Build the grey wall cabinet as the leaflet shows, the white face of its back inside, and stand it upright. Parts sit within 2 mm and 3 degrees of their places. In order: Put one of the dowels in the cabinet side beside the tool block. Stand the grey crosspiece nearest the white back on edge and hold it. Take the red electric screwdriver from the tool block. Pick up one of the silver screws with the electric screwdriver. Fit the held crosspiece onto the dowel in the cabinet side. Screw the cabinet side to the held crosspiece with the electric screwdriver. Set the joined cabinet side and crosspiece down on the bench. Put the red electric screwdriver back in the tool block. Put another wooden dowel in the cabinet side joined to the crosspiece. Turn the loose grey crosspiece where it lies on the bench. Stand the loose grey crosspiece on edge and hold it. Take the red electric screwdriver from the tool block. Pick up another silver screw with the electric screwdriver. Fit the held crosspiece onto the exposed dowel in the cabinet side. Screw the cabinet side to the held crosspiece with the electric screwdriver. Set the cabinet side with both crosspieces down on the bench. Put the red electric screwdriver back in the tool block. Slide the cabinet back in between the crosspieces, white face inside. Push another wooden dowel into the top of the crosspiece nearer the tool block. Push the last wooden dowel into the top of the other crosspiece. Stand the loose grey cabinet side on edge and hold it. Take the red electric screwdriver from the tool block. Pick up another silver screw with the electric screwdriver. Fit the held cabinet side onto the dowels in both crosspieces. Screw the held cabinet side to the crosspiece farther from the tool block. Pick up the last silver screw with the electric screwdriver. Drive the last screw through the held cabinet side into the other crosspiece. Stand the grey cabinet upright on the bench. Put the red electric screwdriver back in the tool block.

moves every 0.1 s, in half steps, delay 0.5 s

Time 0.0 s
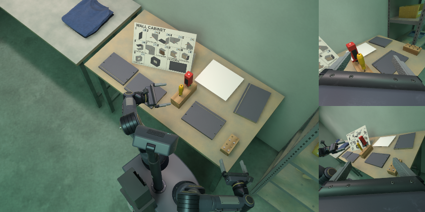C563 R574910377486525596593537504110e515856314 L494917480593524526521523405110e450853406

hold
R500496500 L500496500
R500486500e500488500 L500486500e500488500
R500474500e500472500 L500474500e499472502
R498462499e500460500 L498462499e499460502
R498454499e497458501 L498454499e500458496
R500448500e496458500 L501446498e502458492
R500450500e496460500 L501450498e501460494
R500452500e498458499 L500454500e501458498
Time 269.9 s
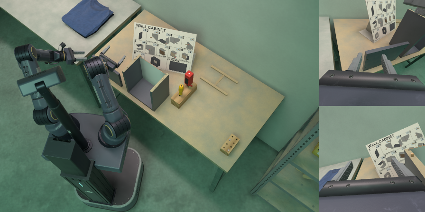C563 R416907553546514587584524451104e408830469 L358932561583548529537491408050e311840499

R536508474459464495500 L453492485503534550500
R525506480469472498500 L452492486503536550500
R511502488481482501500 L451490485503536550500
R503500495491492499500 L452490486505532547500
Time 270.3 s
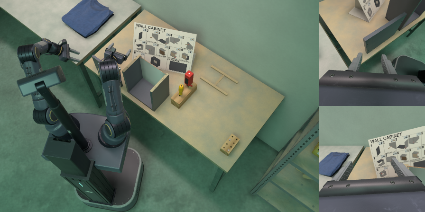C563 R424902555526537589594510468104e428820456 L348931557565575511512504401050e318834494

R499498497 L458490489505530542500
L468492491503524532500
L481494493501514522500
L490498497500506512500
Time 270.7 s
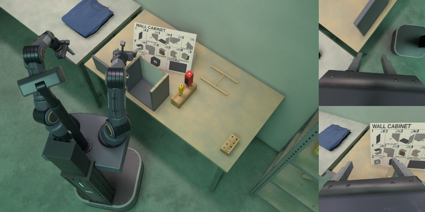C563 R432904550506561579600501492104e434816446 L338930554535594501484507402050e327830490

hold
hold
hold
B500497495
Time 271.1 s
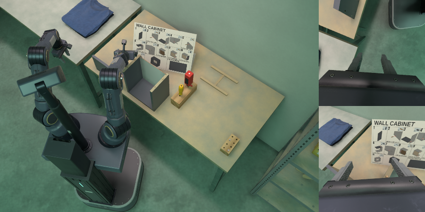C563 R432904550503564576600500496104e429816445 L329928553505600500462502408050e334828486

B499487482
R504498498 B499473464
B498462449
B497457442
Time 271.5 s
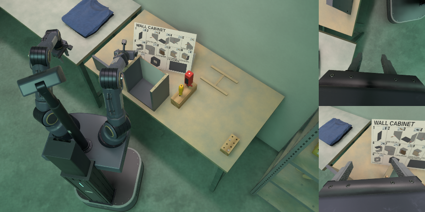C563 R432905550503564576600500495104e429816445 L328928552500600500459500409050e336828486

B496458443
L492498498 B497462448
B498474464
B499487481
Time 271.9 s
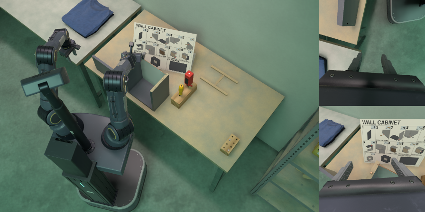C563 R449904544510564576599500488104e436816441 L346928554500600500452500412050e345828487

hold
hold
hold
hold
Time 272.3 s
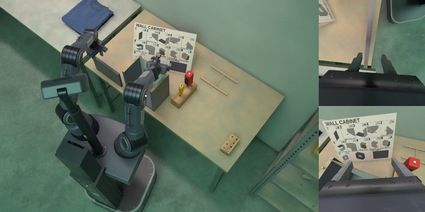C563 R487904524521564574596500472104e456816425 L386927551499600500439500421050e375828486

hold
hold
hold
L499518497
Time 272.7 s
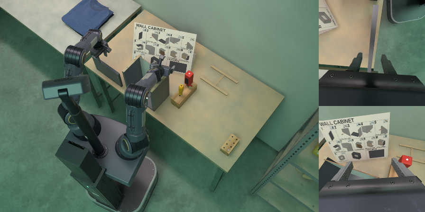C563 R489904523523564573596500470104e459816422 L389928551500600500438500422050e380828485

L500538496
L501548494
L501544494
L502526497
